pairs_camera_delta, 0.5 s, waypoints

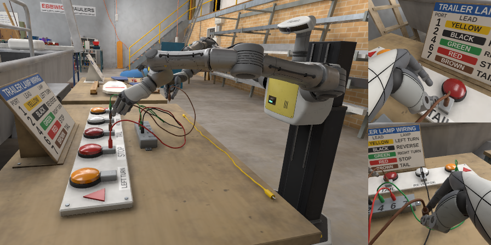R -72 -129 1199, -15 93 -34, -98 -10 17, 2, tips 16 36 135, 17 61 136, 7 48 68, -11 46 60. L -258 -39 959, -56 70 43, 41 -21 89, 12, tips 15 -30 134, 17 -71 135, 7 -47 80, -11 -43 71. Base. Camera 370, 5 -96 -29

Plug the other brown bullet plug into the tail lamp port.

R: position x=-37 y=+0 z=-32 rotation rx=-0.4 ry=+12.9 rz=+4.4 grip=-2 thumb thumb_x=+5 thumb_y=+18 thumb_z=-6 index index_x=+3 index_y=-18 index_z=-7 middle middle_x=+0 middle_y=+0 middle_z=+0 ring ring_x=+0 ring_y=+0 ring_z=+0 | L: position x=+89 y=-6 z=-63 rotation rx=-5.5 ry=+4.3 rz=-3.8 thumb thumb_x=+0 thumb_y=+0 thumb_z=+0 index index_x=+0 index_y=-1 index_z=+0 middle middle_x=+0 middle_y=+0 middle_z=+0 ring ring_x=+0 ring_y=+0 ring_z=+0 | base forward=+0 left=+0 turn_left=+0.0
